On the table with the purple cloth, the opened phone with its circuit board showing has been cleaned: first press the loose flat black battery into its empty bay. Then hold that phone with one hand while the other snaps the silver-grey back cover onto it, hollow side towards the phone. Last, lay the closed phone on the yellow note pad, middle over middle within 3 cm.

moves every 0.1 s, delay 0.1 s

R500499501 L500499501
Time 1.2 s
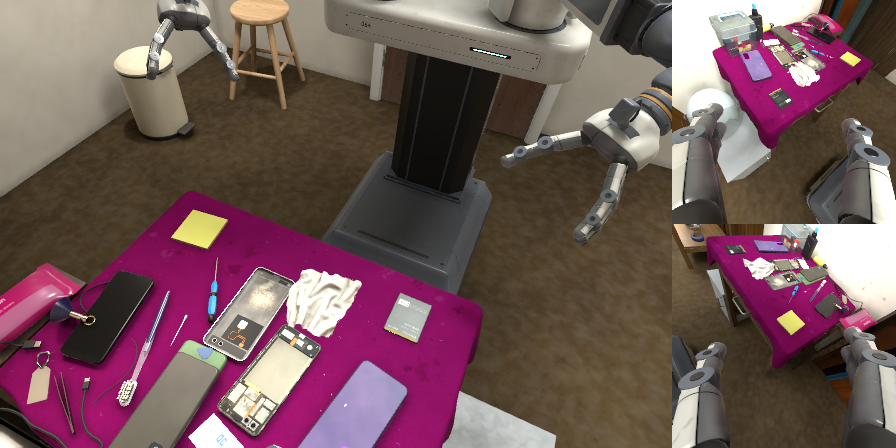C548 R437605436520562424417469453126t500425646i512574647m488574647e448566492 L577604359427561469457494590126t500575645i512426647m488426647e617566403

R500501501 L500501501
R501508500e500509500 L500507500e500509500
R501516500e500517500 L501516500e500517500
R501523500e500524500 L501523500e500524500
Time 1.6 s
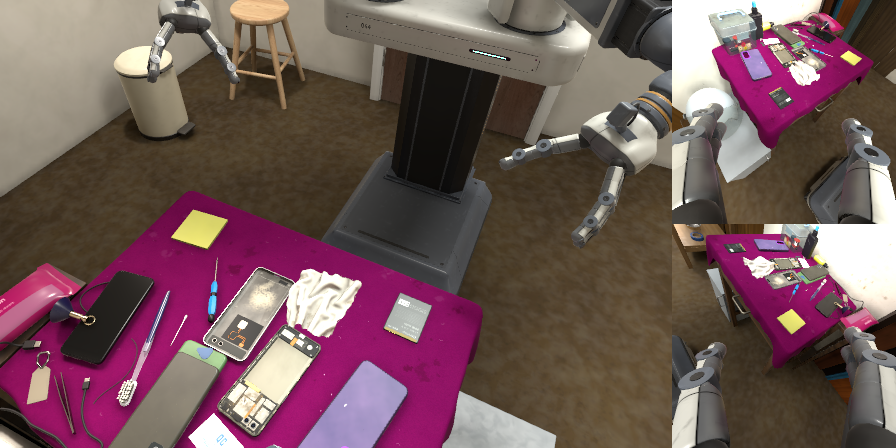C548 R437609436521562424417470453126t500425646i512574647m488574647e448570492 L577608359427562469457494590126t500575645i512426647m488426647e617570403

R500526501e500526500 L500527501e500527500
R500526501e500527500 L500527501e500527500
R500523500e500524500 L500523500e500524500
R500521500e500523500 L501521500e500522500
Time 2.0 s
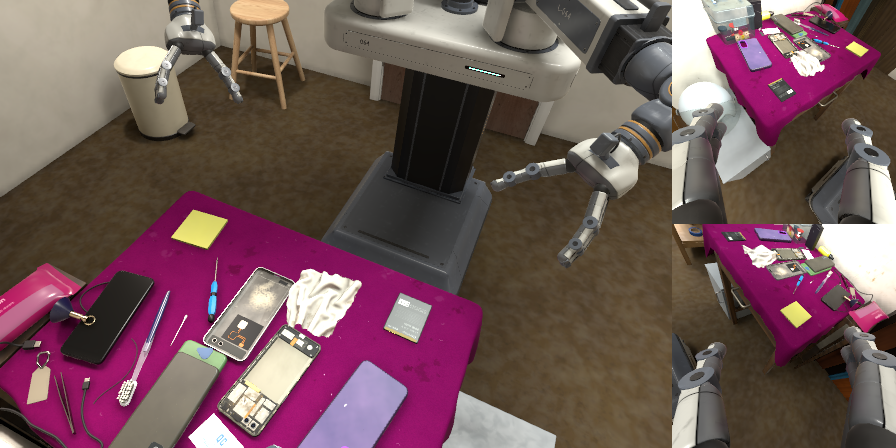C548 R437618437521562424417470453126t500425646i512574647m488574647e448578492 L577618359427561469457494590126t500575645i512426647m488426647e617578403

R500522500e500523500 L500522500e500523500
R500520501e500521500 L500520501e500521501
R500514501e500516500 L500513501e500516500
L501505501
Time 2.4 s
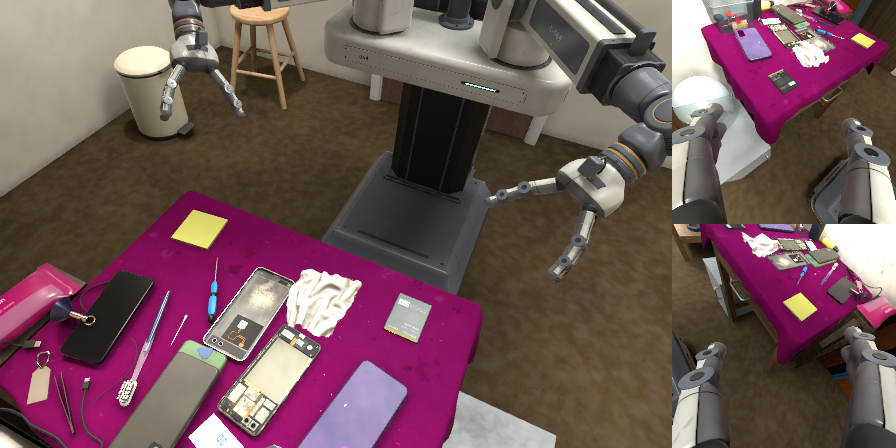C548 R437627436521562424417470453126t500425646i512574647m488574647e448588492 L577627359427561469457494590126t500575645i512426647m488426647e617588403

hold
hold
hold
hold
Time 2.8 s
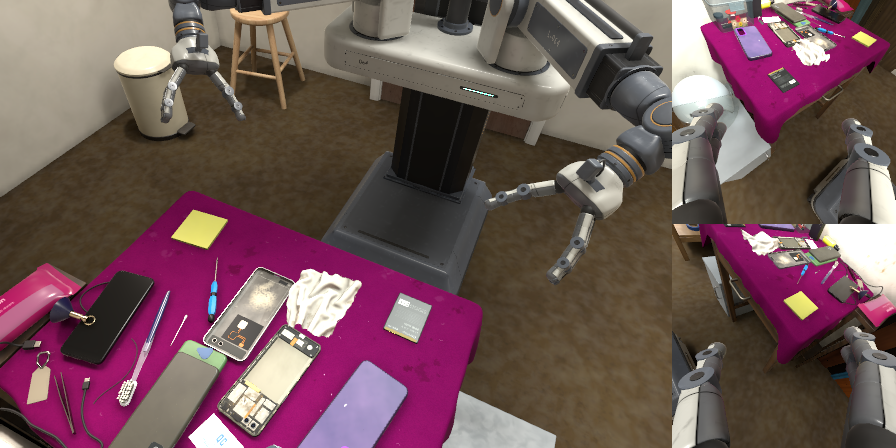C548 R437628437520562424417469453126t500425646i512574647m488574647e448589492 L577627359427562469457494590126t500575645i512426647m488426647e617589403

R502499497501497503500t500505500i500495500m500495500 L497499498502498497500t500495500i500505500m500505500
R504499493502494506500t500512500i500488500m500488500 L494500496505495494500t500488500i500512500m500512500
R505499489503490510500 L490500494507492492500t500488500i500512500m500512500
R506499486503487512500t500510499i500490499m500490499 L489501492509490490500t500490500i500511500m500511500
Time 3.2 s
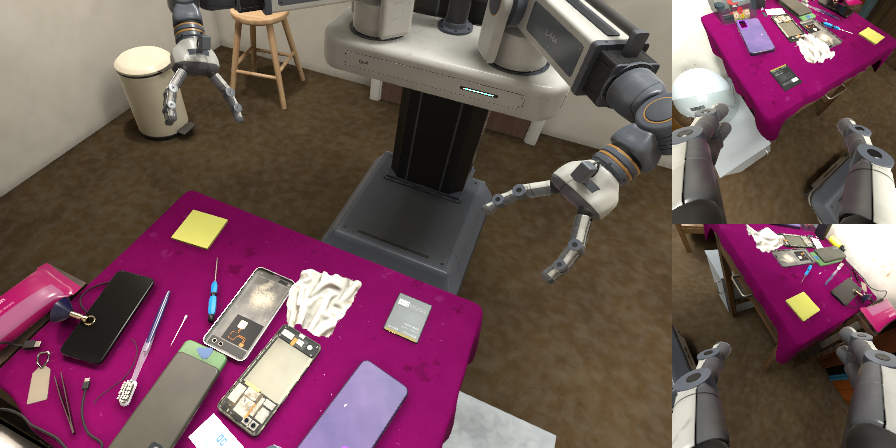C548 R438628435521565427422466448115t500433646i512565647m488565647e448589490 L575628358432567469452493588116t500567646i512434647m488434647e615588402

R508498483503485513500t500507500i500489500m500489500 L485501489510489489500t500493500i500511500m500511500
R509499481504485513500t500506500i500489500m500489500 L483502487510488488500t500494500i500511500m500511500
R510499480504486513500t500505500i500488500m500488500 L479503486510489489500t500495500i500511500m500511500
R510499479504486513500t500506500i500489500m500489500 L476504486510489489500t500494500i500511500m500511500
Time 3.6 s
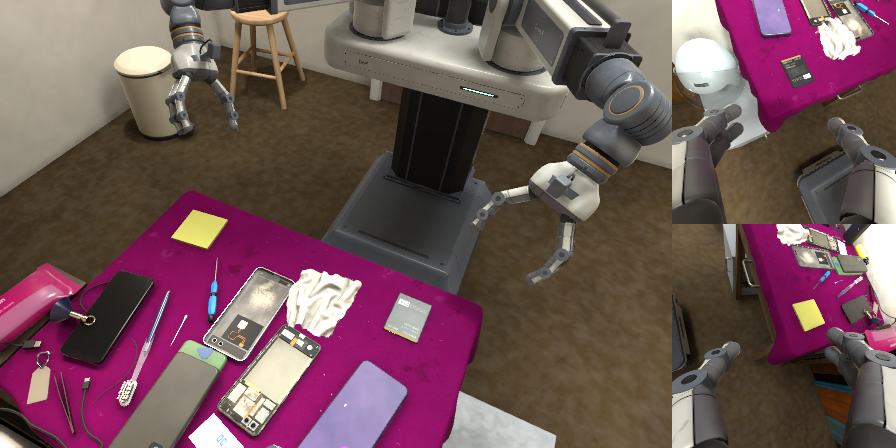C548 R442628426523574436444456429091t500443646i512551647m488551647e449584478 L568630353451582470436490577091t500557646i512449647m488449647e599581396

R511498477504485513500t500507500i500490500m500490500 L473505486511489489500t500493500i500511500m500511500
R512498476504485512500t500508500i500495500m500495500 L471506487512490489500t500492500i500511500m500511500
R513498474504485512500t500509500i500496500m500496500 L470507488512490490500t500491500i500512500m500512500
R514499473504485512500t500509500 L469507489512490490500t500491500i500505500m500505500
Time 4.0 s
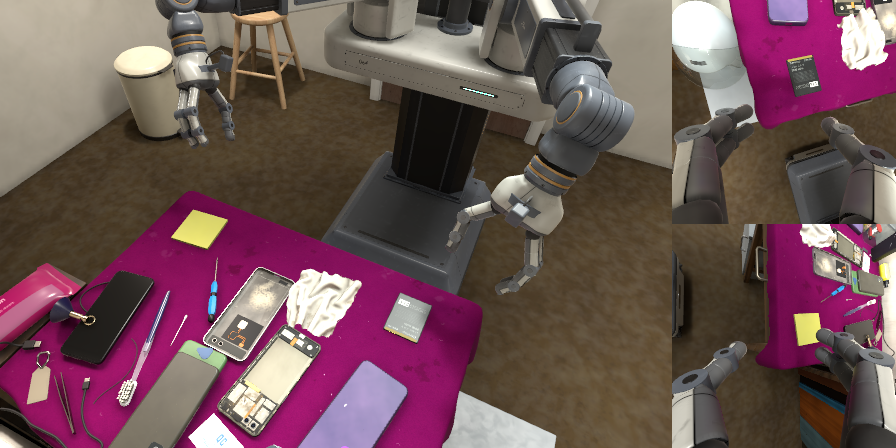C548 R446628416522581446469454417074t500451646i512543647m488543647e453580465 L557633348468593479424489564070t500549646i512461647m488461647e581578385

R514499472504485512500t500501500i500496500m500496500 L468506490512491489500t500491500i500505500m500505500
R515499471503484512500t500512499i500487499m500487499 L467504491512491488500t500492500i500504500m500504500
R515499469503484512500t500503500i500499500m500499500 L467503493511491487500t500490500
R516499468503485512500t500513498i500493499m500493499 L467503494509491487500t500492499i500508499m500508499
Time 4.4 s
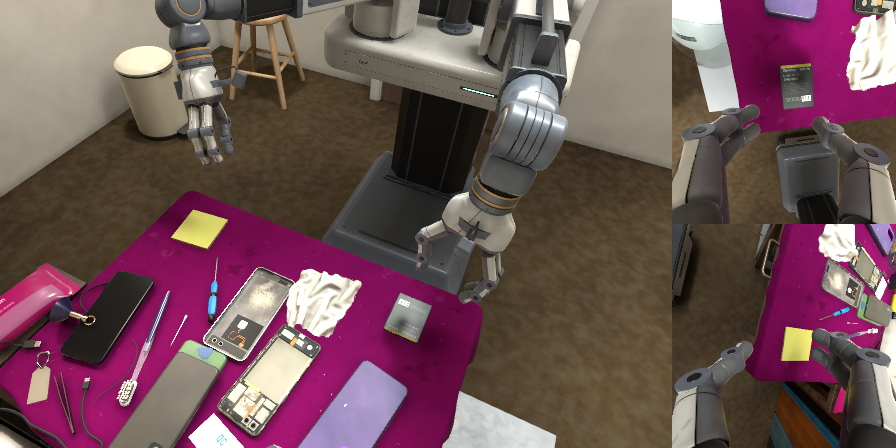C548 R451629406519587455493455411059t500459646i512536646m488536646e456578453 L545635345485598490416492554056t500540646i512466647m488466647e566577376

R516499467503485512500t500497500i500506500m500506500 L471507496507492489500t500497500i500501500m500501500
R516500466503484512500t500497500 L477512497506493491500t500492498i500505499m500505499
R515500465503484512500 L488516499t500499500i500498500m500498500
R515501465503484512500 L495515500501499498500
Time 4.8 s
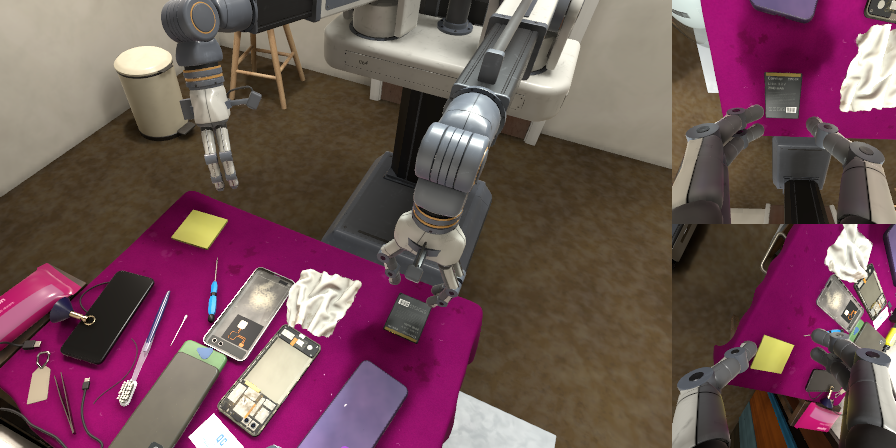C548 R456629392513592463520461410062t500460645i512539646m488539646e463576437 L535639343500600499410501544044t500532645i512471646m488471646e546579367

R515501464502485511500 L501510501
R516501464502485511500
R516501463502484512500
R516501463502484512500
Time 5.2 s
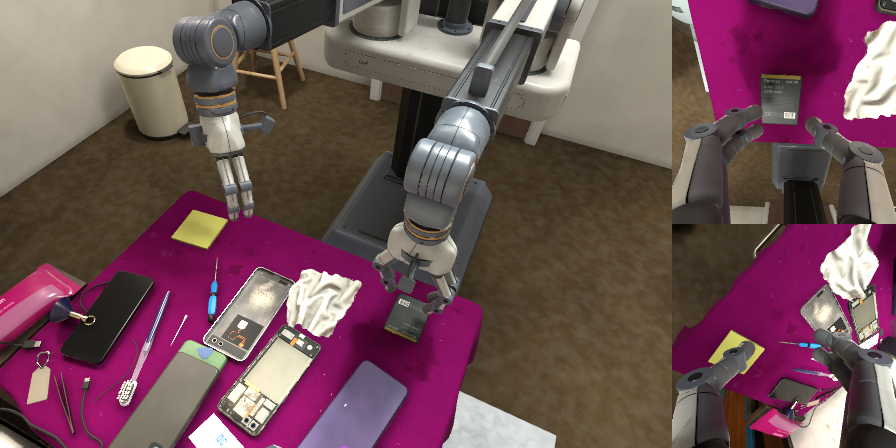C548 R462630375505595470548472417064t500459645i512540646m488540646e472574415 L534643343501600499410501544047t500533646i512469646m488469646e544583366

R515501463502484511500 L500498501
R515501463502484511500
R515502462502484511500
R515503463501484511500
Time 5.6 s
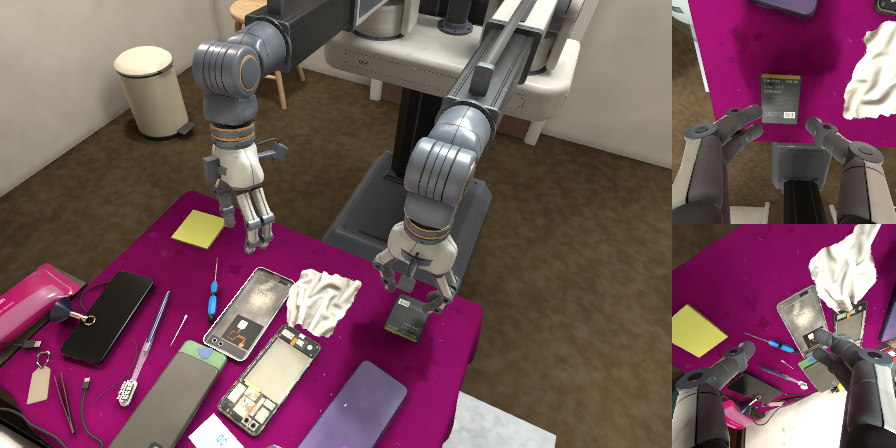C548 R467631361497596474567482428064t500459645i512540646m488540646e478574403 L534643343501600499410501544047t500533646i512469646m488469646e544583366

R514509466501485510500
R512515472501487509500
R508518483
R503517495500497502500
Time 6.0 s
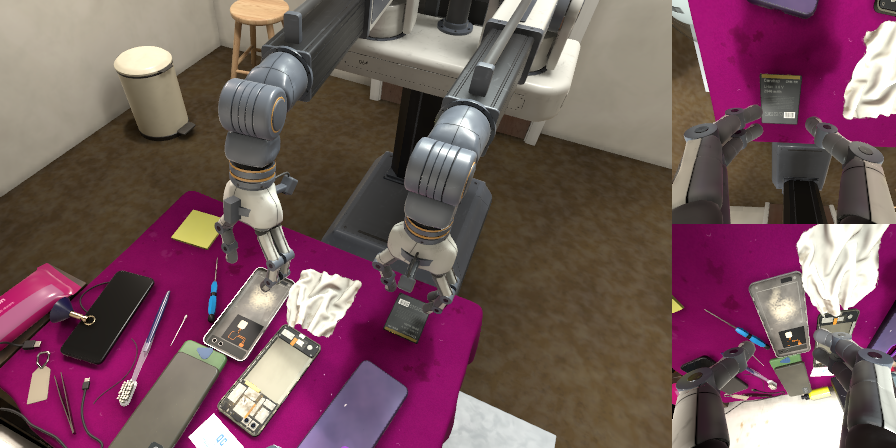C548 R472637347489596475582494443064t500459645i512540646m488540646e487580387 L534643343501600499410501544047t500533646i512469646m488469646e544583366

R501510500
R500503501
hold
hold
hold
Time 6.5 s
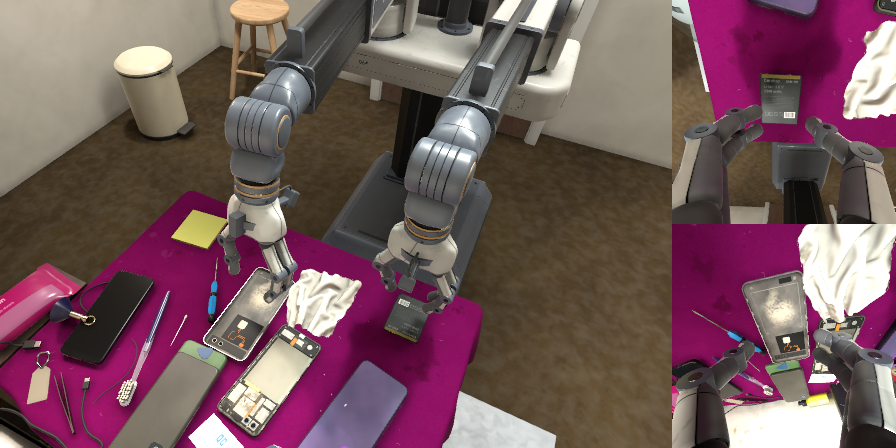C548 R472640347489596475583495444064t500459645i512540646m488540646e487582387 L534643343501600499410501544047t500533646i512469646m488469646e544583366

hold
R500497502 L500498501
L500497501
hold
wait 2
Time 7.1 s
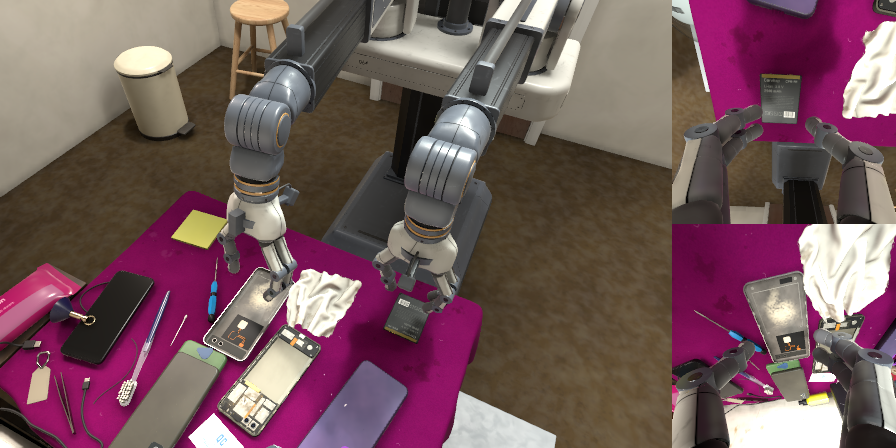C548 R472640347489596475583494444064t500459645i512540646m488540646e487582387 L534643343501600499410501544047t500533646i512469646m488469646e544582367

R500504499 L501504499
R500511498 L502509497
R500519496499501501500 L504515495
R500523496 L504518494500499500500
R499523496 L504518495
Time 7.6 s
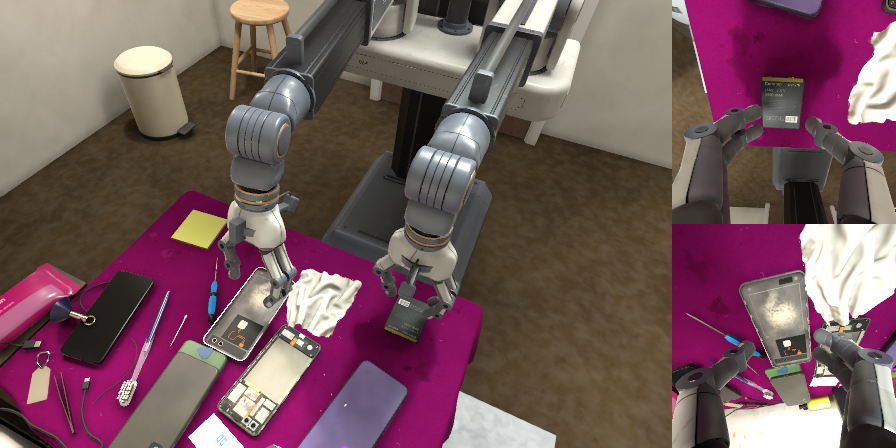C548 R472646346488596474582495443064t500459645i512540646m488540646e487588386 L535648342501600499410501544047t500533646i512469646m488469646e545587365

R498518496499500500500 L502514496
R499512498 L501509499
R500506499 L500505500
R500503500
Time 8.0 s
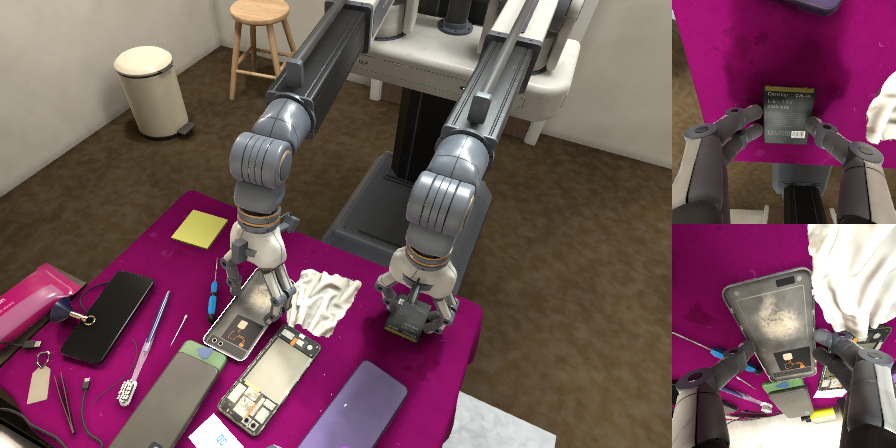C548 R471653344488596474582494443064t500458645i512540646m488540646e486593385 L536653340501600500410501543047t500533646i512469646m488469646e545591363

hold
Lt500501500
hold
Rt500504500m500496500 Lt500496500i500504500m500504500
R501501501t500512500m500488500 Lt500489500i500512500m500512500
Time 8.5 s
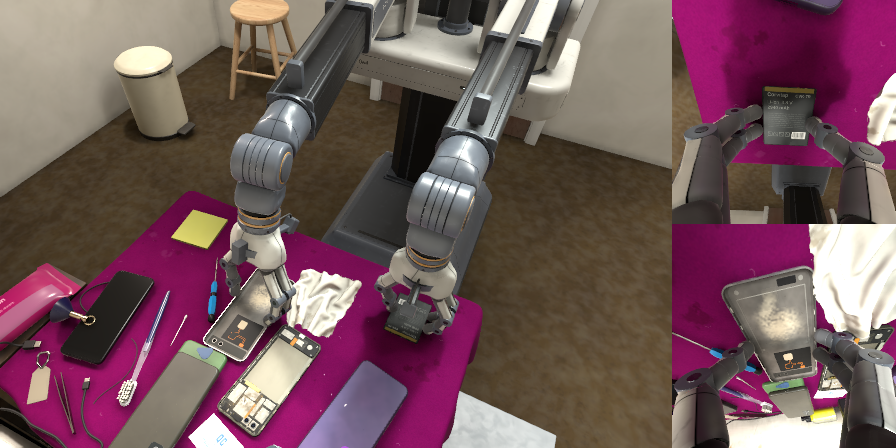C548 R471653344488596474582495443065t500458645i512541646m488540646e487593384 L536653340501600500410501543047t500533645i512469646m488469646e545591363

R501500501 Lt500489500
Rt500505500i500495500m500498500 Lt500489500i500510500m500510500
Rt500505499i500491499m500499499 Lt500496499i500502499m500502499
Rt500505499i500490499m500500499 Lt500490496i500506497m500506497
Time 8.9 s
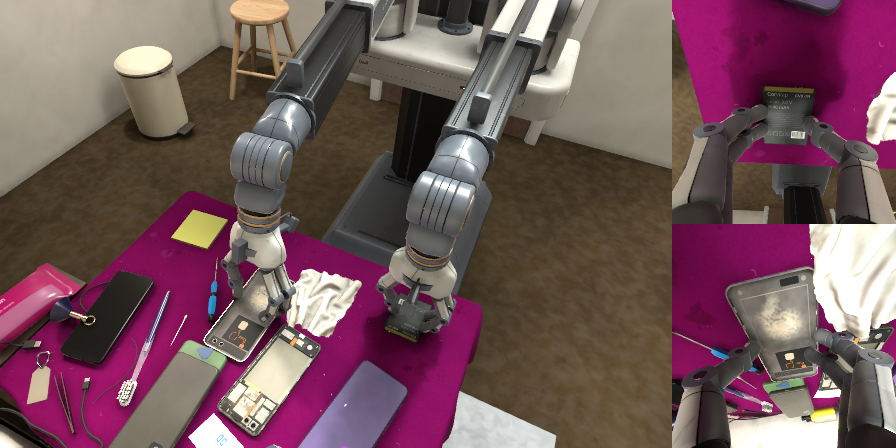C548 R471652345488596474582495443053t500465645i512540646m488532646e487593385 L536653340501600499410501543038t500529647i512474648m488474648e545591363

Rt500507499m500497499 Lt500486495i500509496m500509496
Rt500508499i500491500
Rt500509499i500490500m500497500 L501500501
Ri500489499
Rt500510498m500497500
R501501501500499500500t500511498i500488499
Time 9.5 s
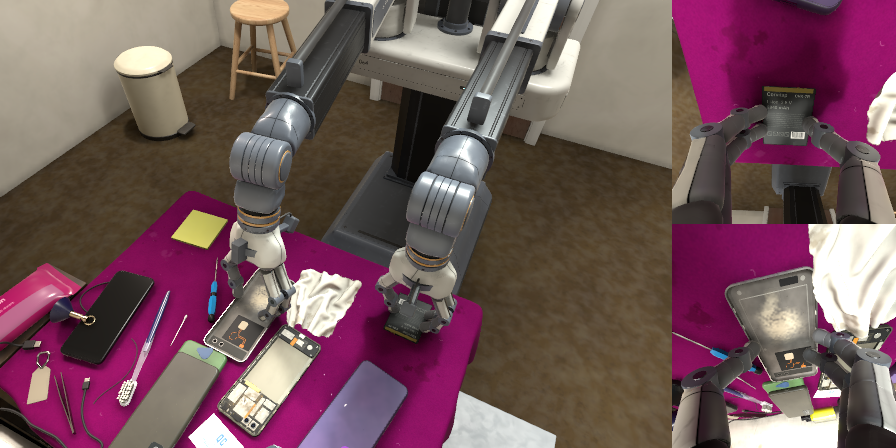C548 R471652345488596473582494443051t500465645i512539646m488528646e486593385 L536653340501600499410501543038t500529645i512474646m488474646e545591363

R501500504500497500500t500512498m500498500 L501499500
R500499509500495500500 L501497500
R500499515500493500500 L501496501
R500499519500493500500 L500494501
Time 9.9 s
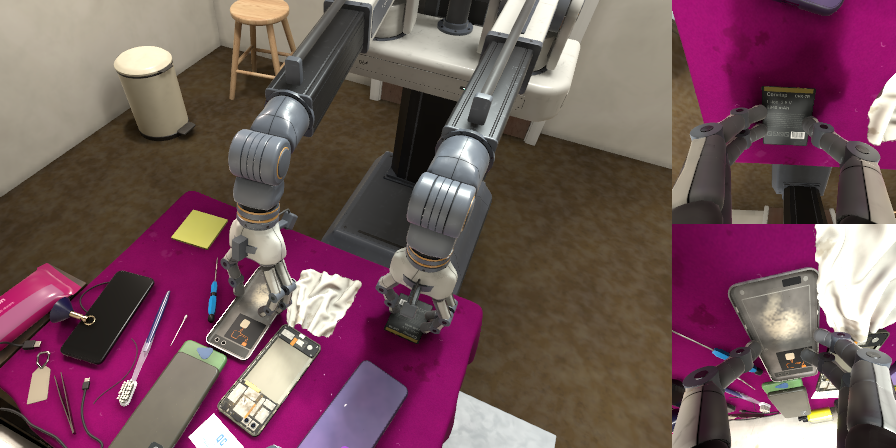C548 R471652346490596472585494447049t500467645i512540647m488526645e486593386 L536653340501600500410501543038t500529645i512474646m488474646e545591363

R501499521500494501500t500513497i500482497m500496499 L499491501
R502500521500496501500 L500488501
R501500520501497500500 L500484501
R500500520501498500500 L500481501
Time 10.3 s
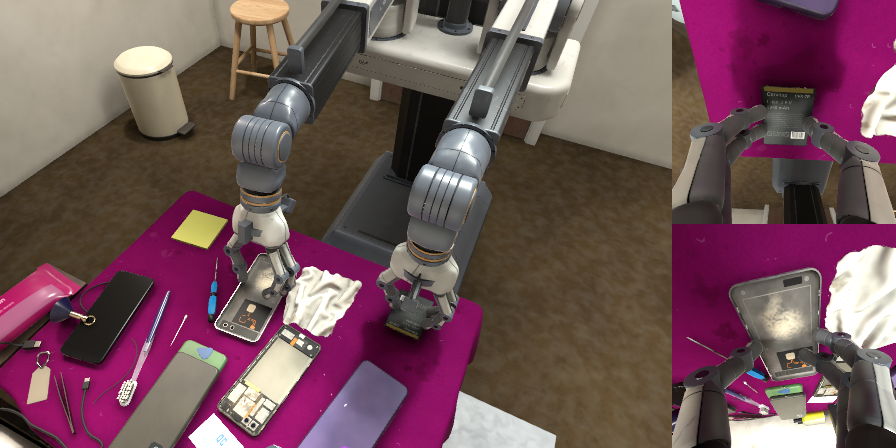C548 R472652355492595471588494454047t500468645i512541647m488523645e486593396 L536649340501600499410501543038t500529645i512474646m488474646e545587363

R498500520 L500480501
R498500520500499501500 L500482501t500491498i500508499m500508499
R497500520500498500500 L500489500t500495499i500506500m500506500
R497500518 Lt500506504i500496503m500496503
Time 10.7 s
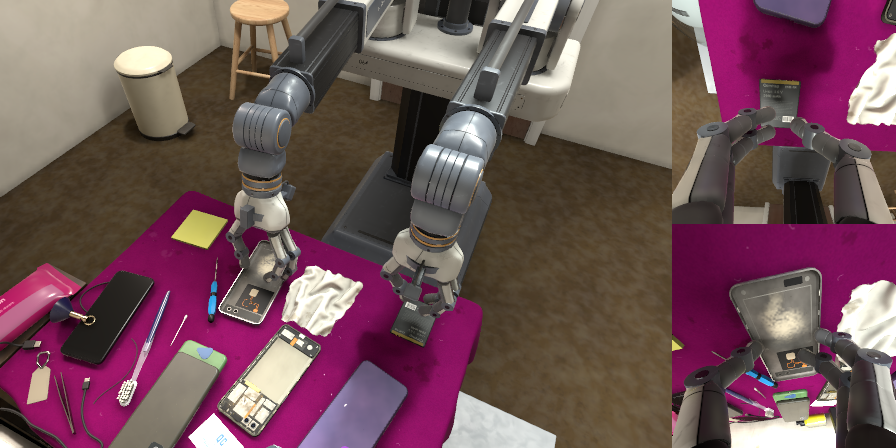C548 R472652363492595471589494456047t500468645i512541647m488523645e485593404 L536642340501600499410501543012t500514642i512485644m488485644e545582363

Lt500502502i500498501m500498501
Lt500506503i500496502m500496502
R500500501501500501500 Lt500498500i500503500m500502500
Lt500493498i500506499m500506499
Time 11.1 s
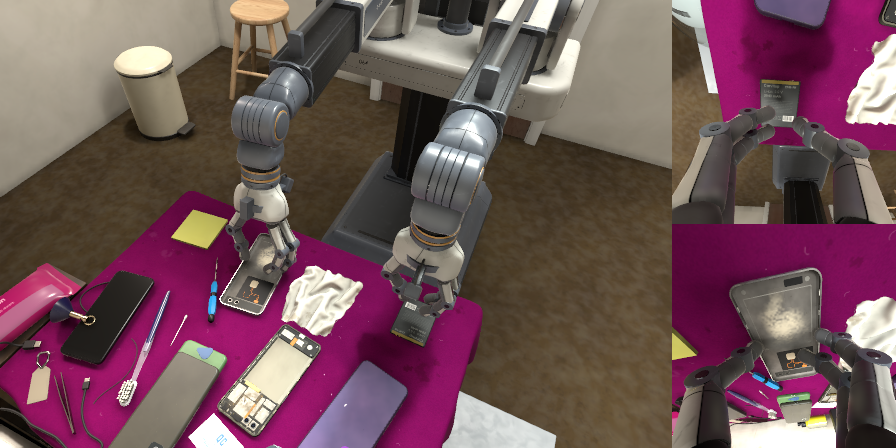C548 R471652365493595471590494456047t500468645i512541647m488523645e485593406 L536642340501600499410501543019t500518645i512482646m488482646e545582363

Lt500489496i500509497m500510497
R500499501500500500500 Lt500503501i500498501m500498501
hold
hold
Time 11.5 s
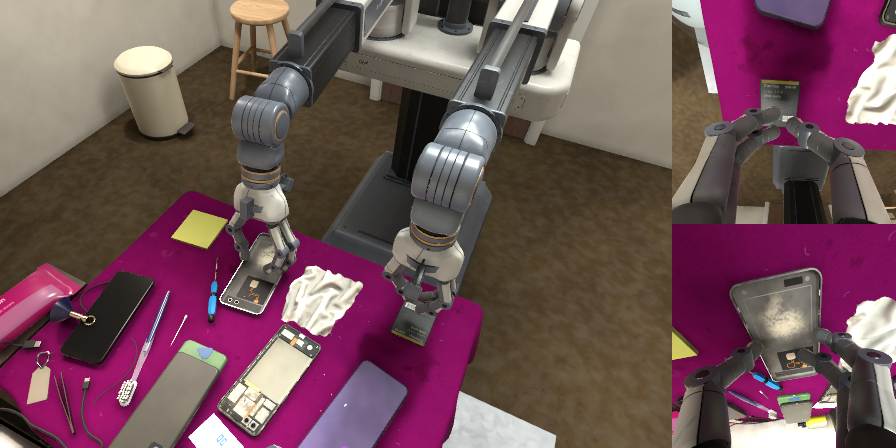C548 R471652365493596471590494456047t500468645i512541647m488523645e485593406 L536642340501600500410501543013t500516644i512485646m488485646e545582363

hold
hold
R500499502 L501500500t500505500i500494500m500495500
R499500503 L502503500t500513500i500486500m500487500
R498500505500499500500 L504505499t500513500i500486500m500486500
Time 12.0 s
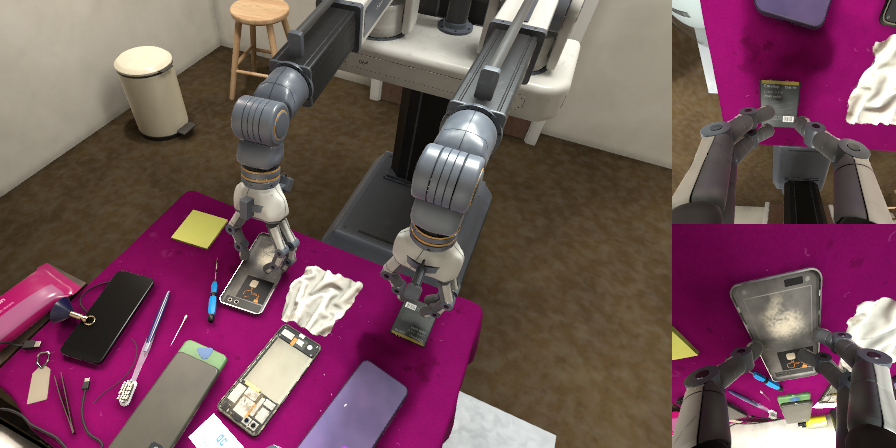C548 R471652366493596471590494456046t500468645i512541647m488523645e485593407 L536643340501600500410501543028t500523645i512478647m488478647e545583363

R498500507 L505507499500501500500t500510500m500490500
R497499508500498501500 L505508498
R497499508 L504508499
R497499506 L503510499
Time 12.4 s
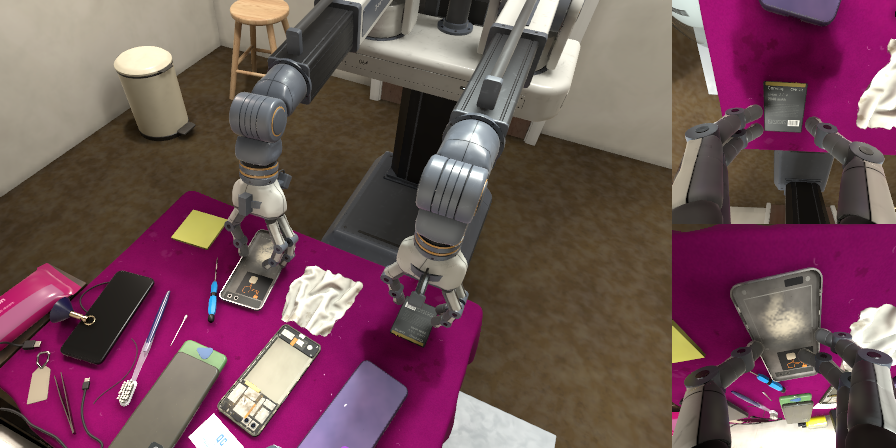C548 R470652368493595471590494458046t500468645i512541647m488523645e484593409 L538647339501600500410501544047t500533645i512468647m488468647e547586362

R498500505 L503512500
L502512500
L501511500
L500508500
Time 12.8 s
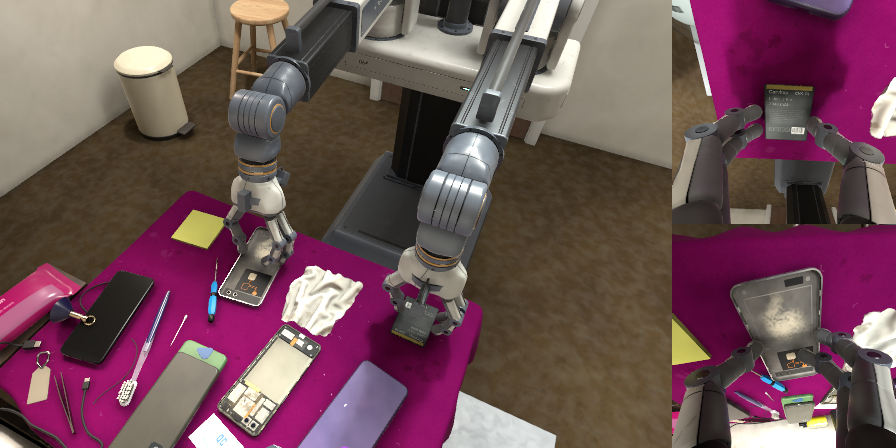C548 R470652369493595471590494458046t500468645i512541647m488523645e484593410 L538651338501600500410501544048t500533645i512468647m488468647e547589362

L500505501
hold
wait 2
R500499501t500510498i500483498m500501501 L500500501t500492501i500509500m500509500
R500498501t500503499i500489499m500507501 L499500502t500489501i500512500m500512500
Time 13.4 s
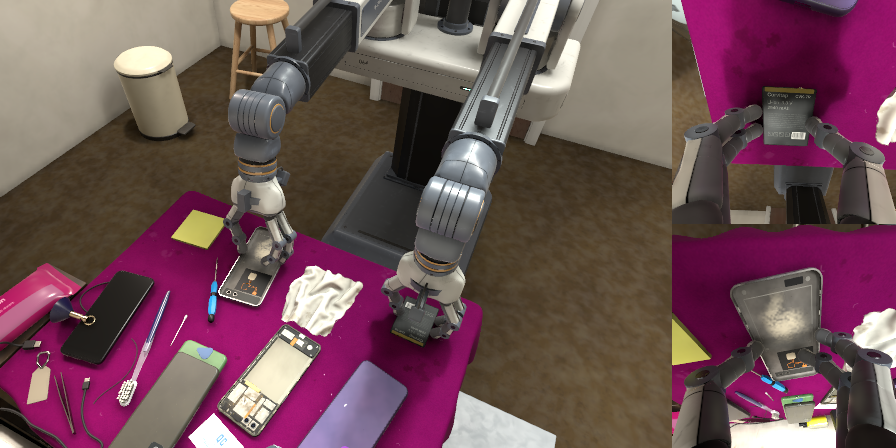C548 R470652369493595471590494458046t500468645i512541647m488523645e484593410 L538653338501600500410501544047t500533645i512468647m488468647e547591362

R500498502t500494500i500496499m500514502 L498500502t500489501i500512500m500512500
R500497502500499500500t500491500i500498499m500515501 Lt500496499i500504499m500504499
R500495502t500491501 Lt500488495i500510496m500510496
R500492501t500495500i500501500m500506500 Lt500480492i500516494m500517494
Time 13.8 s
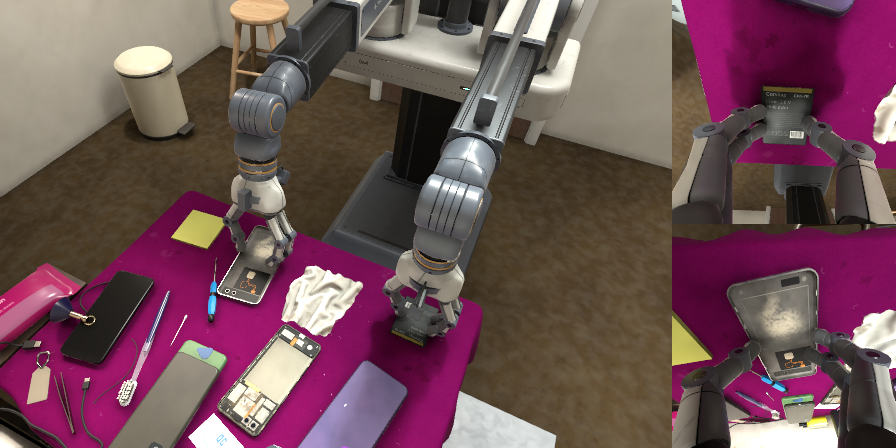C548 R470652370493595471591494458055t500464645i512538646m488533646e484592411 L538653339501600499410501544038t500528647i512473648m488473648e547591362

R501488500 Lt500477491i500518494m500519494
R503485498
R513484490499502501500t500501500
R525486480499505501500
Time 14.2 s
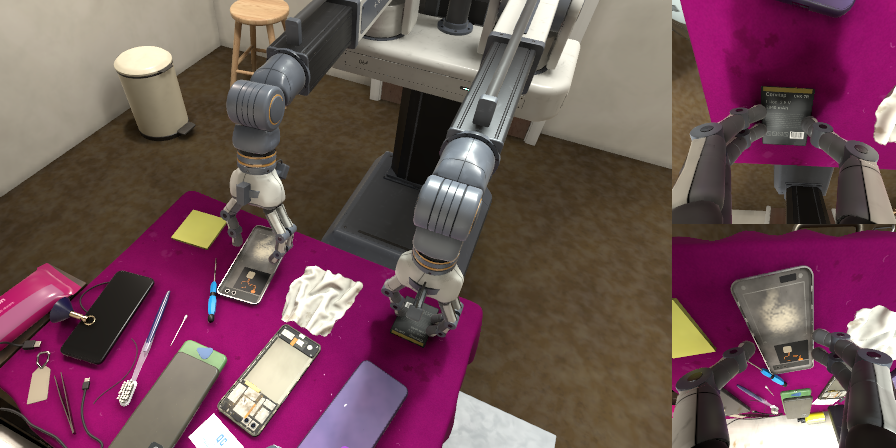C548 R470647369493595471591494458063t500459645i512539646m488539646e485588409 L538653339501600499410501544038t500528646i512473647m488473647e547591362

R536491472499506501500
R541497469498507501500
R544500468498507501500
R543501469498507501500
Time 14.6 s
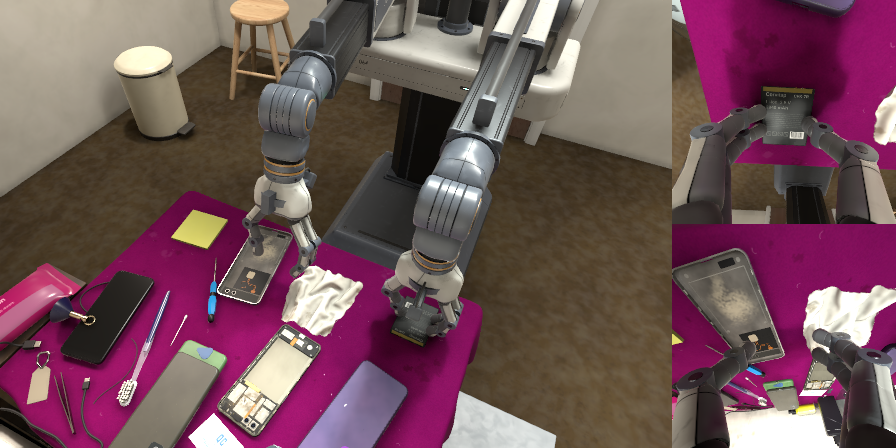C548 R482645359489595470587495452062t500460645i512539646m488539646e496587401 L538653339501600499410502544038t500528646i512473647m488473647e547591362

R534507476498505501500
R523514484498503500500
R511516493
R503514498
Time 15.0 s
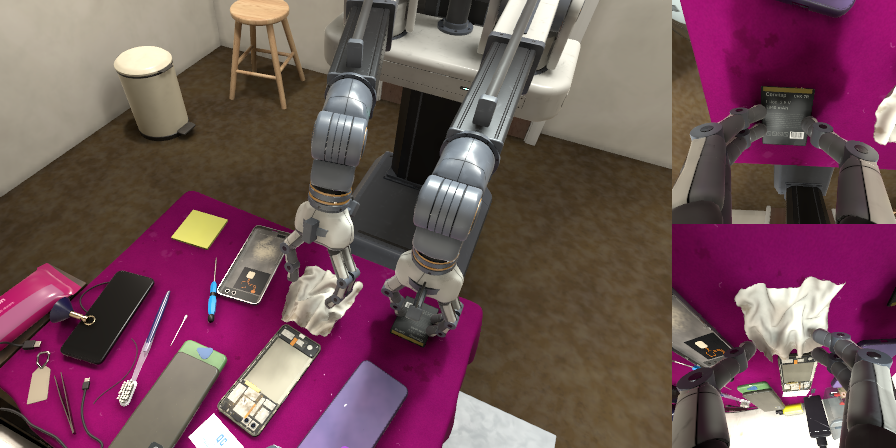C548 R496649347486594469583494445062t500460645i512539646m488539646e510591391 L538653339501600499410502544038t500528646i512473647m488473647e547591362

R500509501500500500500
R500505501
hold
R500500500
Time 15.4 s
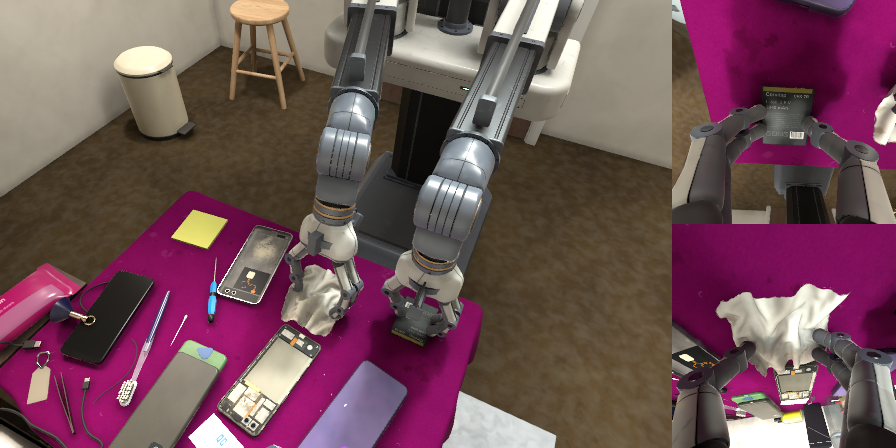C548 R497653347486594469583494445062t500460645i512539646m488539646e510594391 L538653339501600499410501544038t500528646i512473647m488473647e547591362

hold
hold
R500499501 L499499501
R500500501 L499498501
R500501501 L499496501
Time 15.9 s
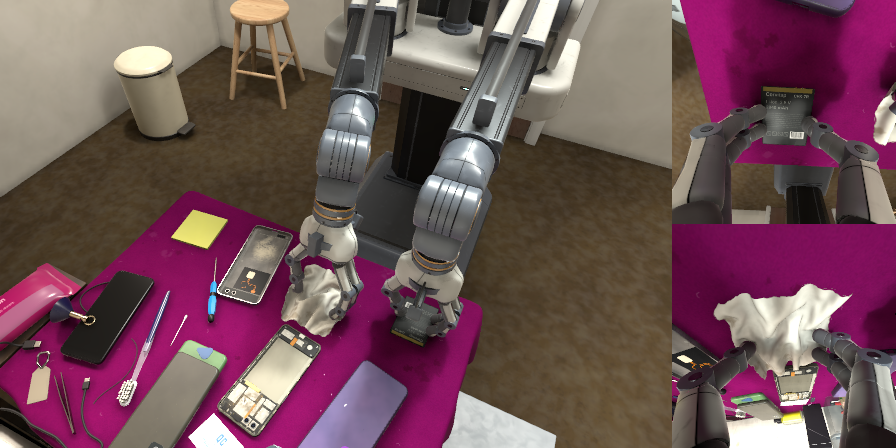C548 R497653347486594469583494445062t500460645i512539646m488539646e510594391 L538653339501600500410501544038t500528646i512473647m488473647e547591362

L500494502
L500491501
Rt500499500 L500489501
L500484501
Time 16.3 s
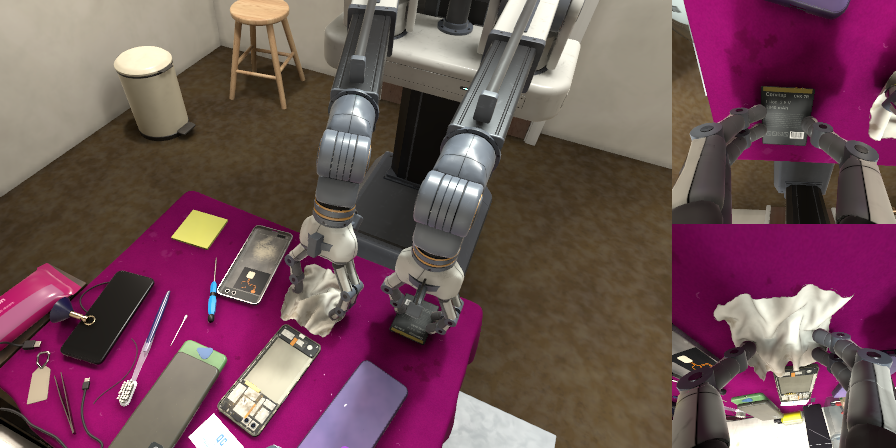C548 R497653347486594469583495445062t500460645i512539646m488539646e510594391 L538651339501600500410501544038t500528646i512473647m488473647e547590362

L500481501
L500480501
L500482501
Rt500499501 L500488501
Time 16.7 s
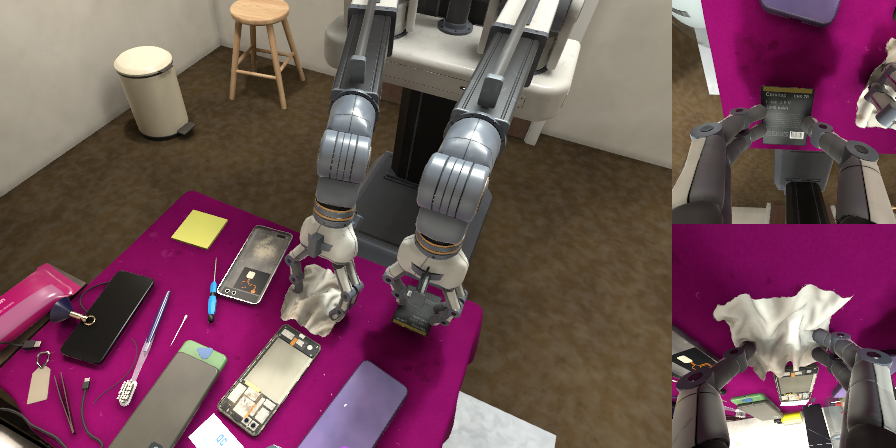C548 R497653347486594469583495445062t500460645i512539646m488539646e510594391 L538643339501600500410501544038t500528646i512473647m488473647e547583362

hold
hold
hold
R499501503 L507498498
R498501506 L515497496
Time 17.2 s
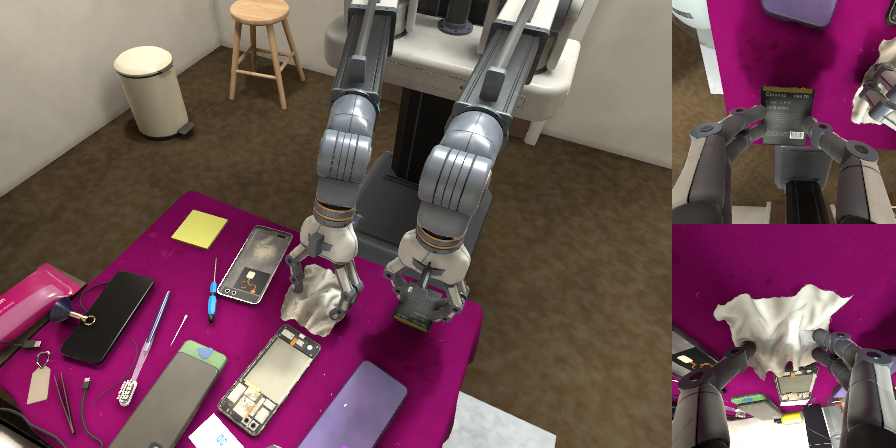C548 R497653347485594469583495445062t500460646i512539646m488539646e510594391 L538642339501600500410501544038t500528646i512473647m488473647e547582362

R497501510t500498500 L524495493
R497501512 L528494492
R496501513 L531494491
R495501513t500496500 L531494491
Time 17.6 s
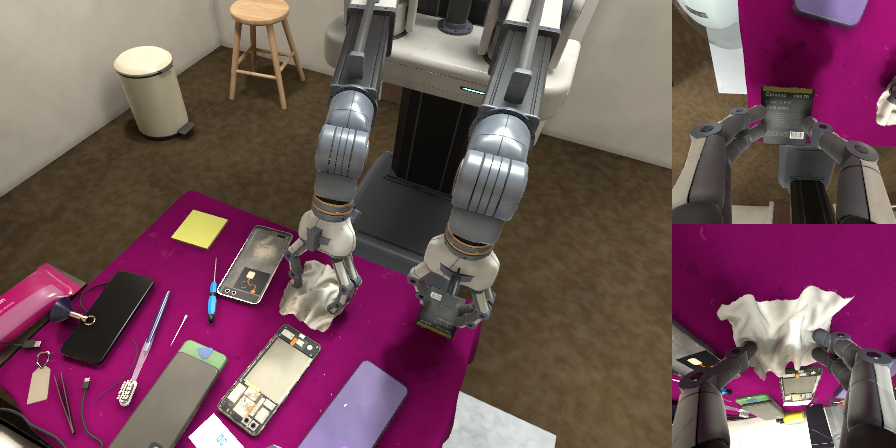C548 R496653350485594469583495445061t500461646i512539646m488539646e509594394 L547641335501600500410501544038t500528646i512473647m488473647e554581360

R495501513 L531494491
R495501512 L531494492
R496501511t500496500 L531494491
R497500509 L530494491
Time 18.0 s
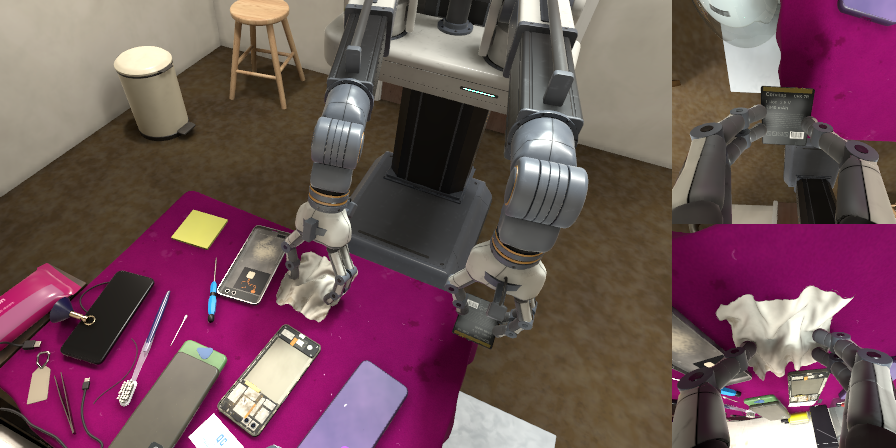C548 R494653355485594469583495445062t500460645i512539646m488539646e508594399 L562639331501600500410501544038t500528646i512473647m488473647e567579355

L525495493
R499497503 L519495495499499499500
R500492502 L510496498
R500487500
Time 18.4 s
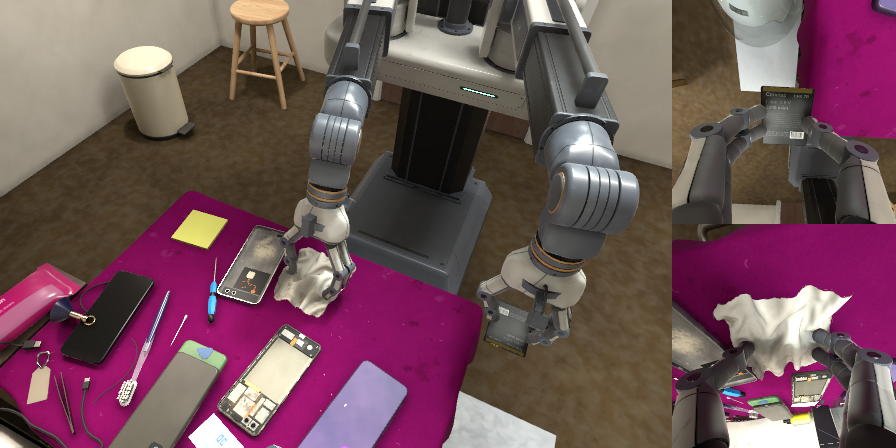C548 R494652357486594469583495445065t500457645i512539646m488539646e507593400 L570638328502600499410502543038t500528646i512473647m488473647e574578353

R499481494498501500500t500502500 L501498501500500500500
R498478486497502501500
R497484473495504503500
R496493461493506504500
